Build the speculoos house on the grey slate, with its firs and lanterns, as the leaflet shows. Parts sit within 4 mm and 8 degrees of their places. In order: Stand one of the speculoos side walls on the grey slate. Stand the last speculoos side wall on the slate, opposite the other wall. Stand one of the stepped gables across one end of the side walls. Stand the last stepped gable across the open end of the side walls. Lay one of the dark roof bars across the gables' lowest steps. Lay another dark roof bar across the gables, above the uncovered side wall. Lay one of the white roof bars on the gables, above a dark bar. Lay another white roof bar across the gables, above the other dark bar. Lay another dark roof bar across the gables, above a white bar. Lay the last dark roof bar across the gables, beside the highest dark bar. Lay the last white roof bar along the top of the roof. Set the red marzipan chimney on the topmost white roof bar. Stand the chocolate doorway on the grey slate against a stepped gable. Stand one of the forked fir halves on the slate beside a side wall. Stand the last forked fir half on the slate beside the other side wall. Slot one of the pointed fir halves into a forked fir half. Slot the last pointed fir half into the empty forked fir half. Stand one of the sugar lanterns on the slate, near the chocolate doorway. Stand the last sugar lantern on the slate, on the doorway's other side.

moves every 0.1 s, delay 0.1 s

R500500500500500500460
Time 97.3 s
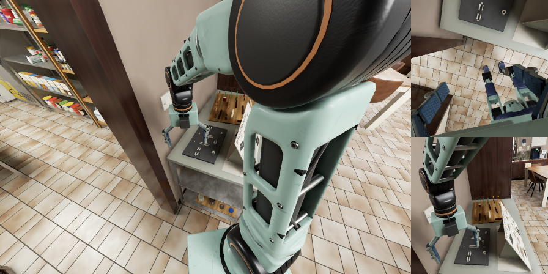C545 R479610349500600500599500516138e517504279

R505500504500501499460
R512500511500503497460
R521500521501505495460
R530500530501507493460
R536499534501508492460
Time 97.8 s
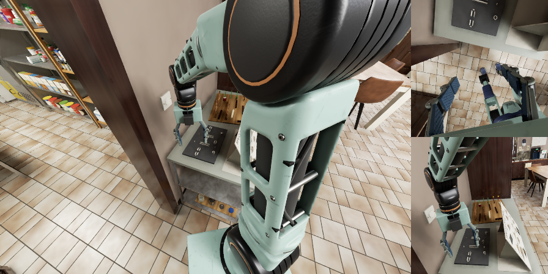C545 R486610356506600500599494510090e516505282

R537499535501509491460
R538499536501509491471
R537500536500508491500
R538500536500508491500
R537499536500509491500
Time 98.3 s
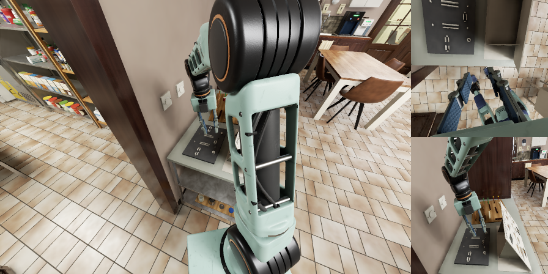C545 R506609375521598498598479495040e512510295

R538499536500509491500
R537500536499508491500
R538500536499508491500
R537500535499508491500
R537499535499508491500
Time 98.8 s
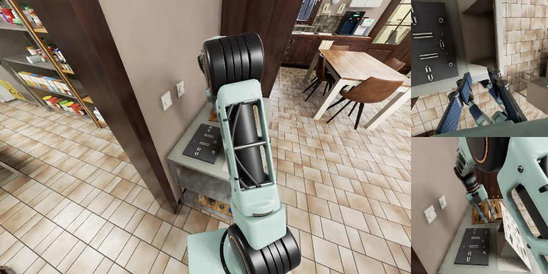C545 R527609395536593491591463480040e509521314

R537500535499508492500
R534502531499507493500
R527504523499505494500
R518505513499503496500
R511506507500502498500
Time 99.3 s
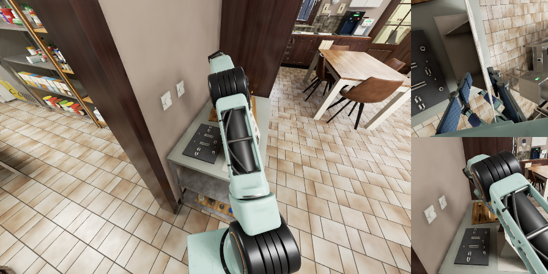C545 R544610411546587482582451470040e512541334

R506504502
R502501501501500499500
hold
R499500500
hold
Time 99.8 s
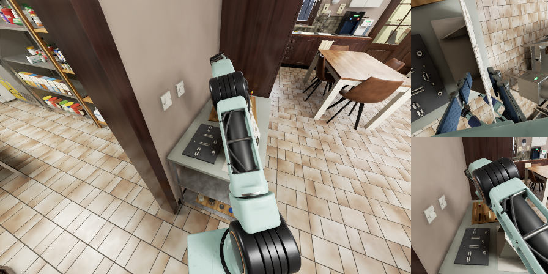C545 R546611412547587482581450469040e513544337

R501503498
R502509496
R505514495
R508518495
R510518495
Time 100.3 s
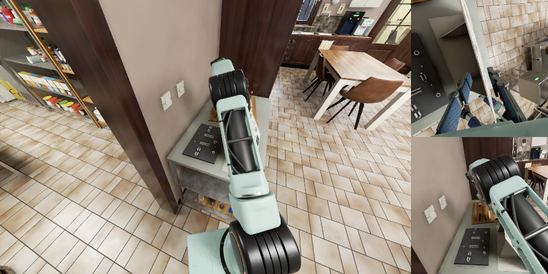C545 R548616410547587482581450469040e513543335

R509516496
R506511498
R504508499
R503505499
R501502499
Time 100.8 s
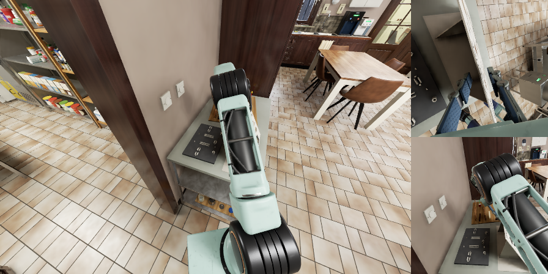C545 R551623408547587482581450469040e514542335

hold
R499500500500500500460
R500500500
hold
hold
hold
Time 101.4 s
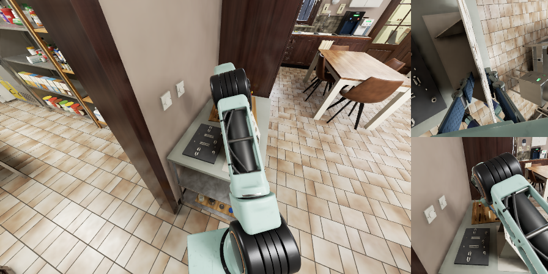C545 R552623408547587482581450469022e514542335

hold
hold
hold
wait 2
R501496500
R503492499
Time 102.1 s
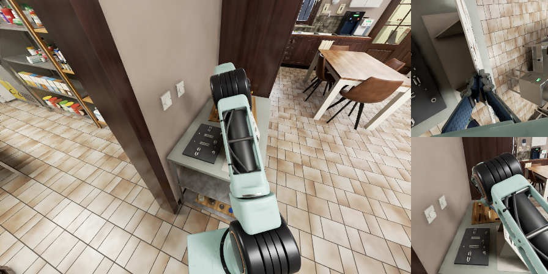C545 R552623408547587482581450469002e514542335

R507491498
R509493496
R511495496
R511498495
R510502496
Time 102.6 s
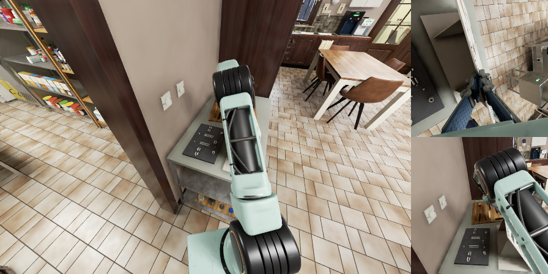C545 R555620407546587482581450469002e515540334

R508505496499501499500
R505506498
R503506499500500499500
R501503500
hold
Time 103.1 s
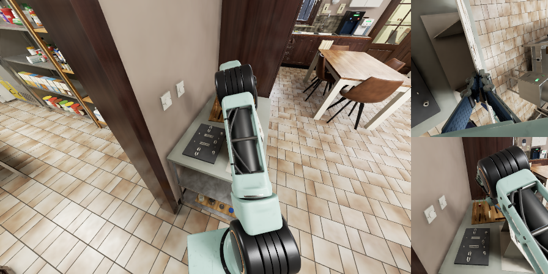C545 R559622405547586482580450468002e516539334

hold
hold
R500501499500500500524
hold
hold
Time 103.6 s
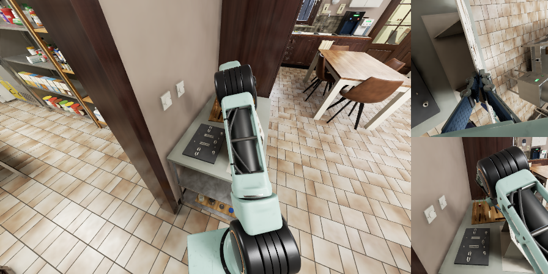C545 R559623405547586482580449468007e516540334

hold
hold
hold
R498496501
R494489503
R491481505501501501500
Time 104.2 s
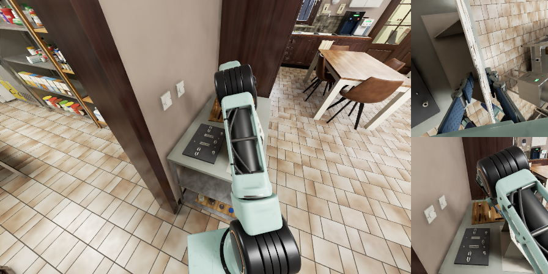C545 R559622405547586482580449468030e516539334

R489473506502502501500
R494471509503505502500
R502474512506509504500
R510480514508512505497
R512482514508512505500
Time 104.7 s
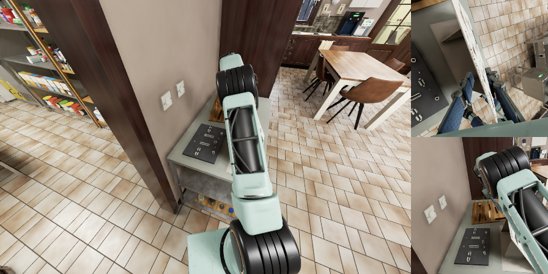C545 R556609410543589483579454460030e518540334

R509486513506509503500
R506490509505506502500
R503495505503504501500
hold
hold
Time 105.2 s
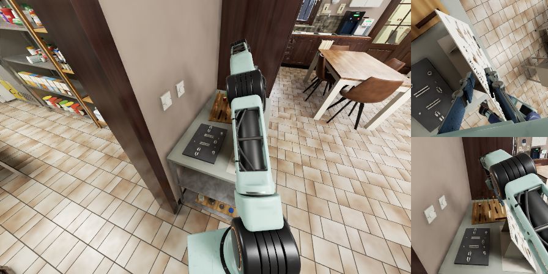C545 R560602415535593487574464443027e525544338

hold
hold
B500499501
B499497503
B497495507
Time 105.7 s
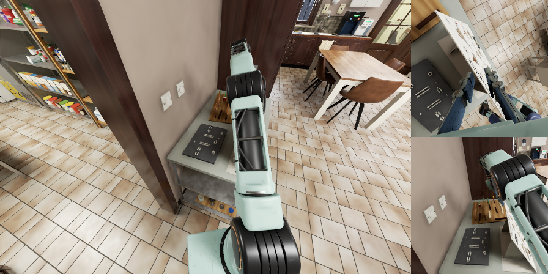C545 R560602415535593487574464443027e525544338

B496492511
B495488515
B493485519
B492482523
B491480526
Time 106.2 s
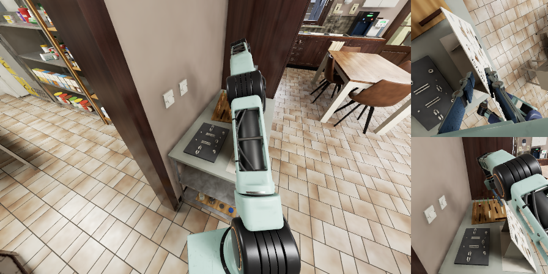C545 R560602415535593487574464443027e524544338

B490477529
B488475533
B488473536
B487470538
B486468541
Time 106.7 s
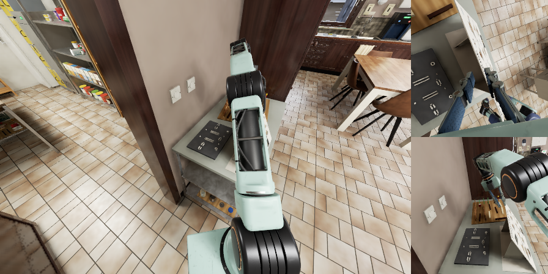C545 R560602415535593487574464443027e524544338

B486467543
B485465545
B484463547
B484462549
B484461550
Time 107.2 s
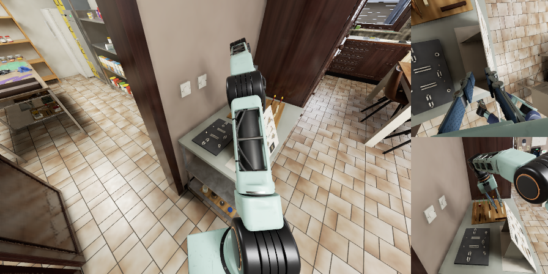C545 R560602415535593487574464443027e524544338

B483461550
B483460551
B483460551
B483459551
B483460551
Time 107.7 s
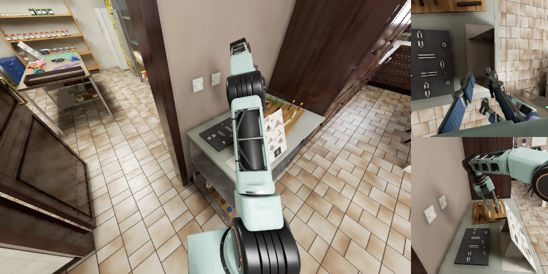C545 R560602415535593487574464443027e524544338

B483460552
B483460551
B484461549
B484462548
B485465546
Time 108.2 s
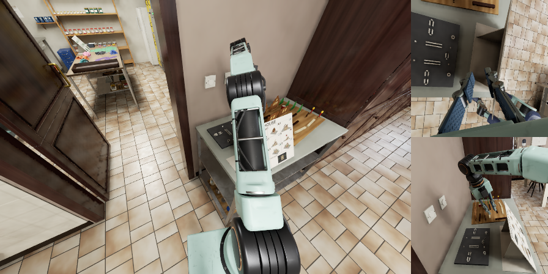C545 R560602415535593487574464443027e524544338

B485466544
B486468542
B487469539
B488472536
B488473534
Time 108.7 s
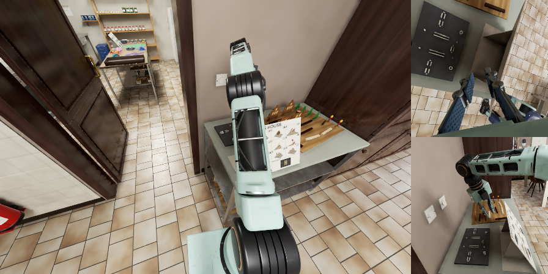C545 R560602415535593487574464443027e524544338

B489476531
B490479528
B492482524
B493484521
B494487517
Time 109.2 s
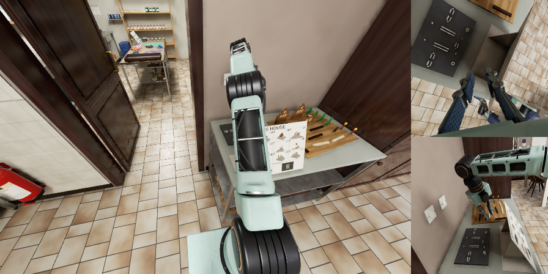C545 R560602415535593487574464443027e524544338

B495490513
B497493509
B498495506
hold
B500498500
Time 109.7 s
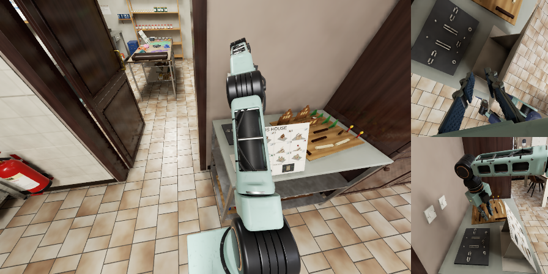C545 R560602415535593487574464443027e524544338

B500497499
B501494500
B501491500
B501488500
B501485500
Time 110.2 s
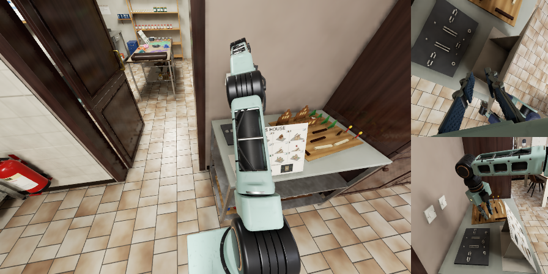C545 R560602415535593487574464443027e524544337

B501483500
B501481500
B501479500
B502477500
B502475500
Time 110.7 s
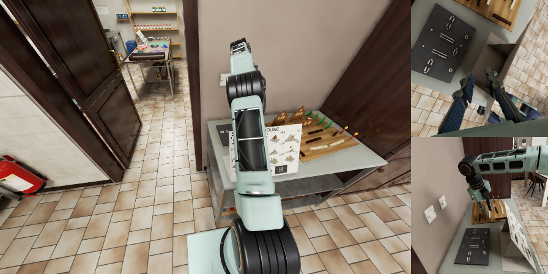C545 R560602415535593487574464443027e523544337

B502473500
B502471500
B502469500
B502468500
B502466500
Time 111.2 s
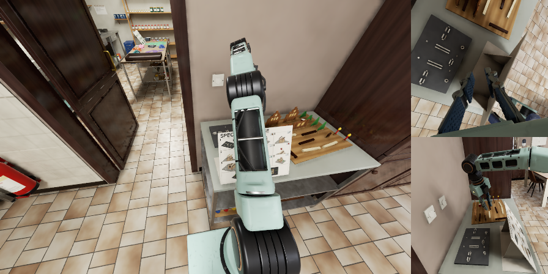C545 R560602415535593487574464443027e523544337

B503465500
B503463500
B503463500
B503462500
B503462500
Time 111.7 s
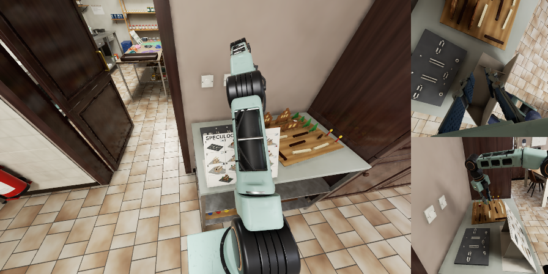C545 R560602415535593487574464443027e523544337

B502461499
B502460500
B503460500
B503460500
B503460500
